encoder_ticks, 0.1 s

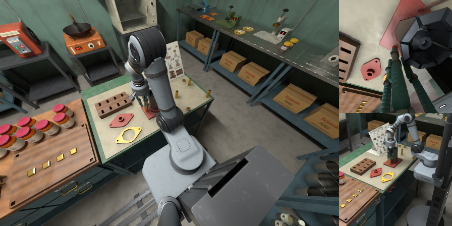R joints 7 -11 15 126 -11 44 8, 506 -2 116, 2 0 -100, -27 -96 -1, 33. Torso joints 725. Base. Camera -1 129 747, 46 -31 -83, -56 -83 0
2129,1927,2221,3480,1919,2545,2139,33,725,0,0,2048

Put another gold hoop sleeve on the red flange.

2127,1925,2163,3419,1870,2691,2111,33,725,0,0,2048
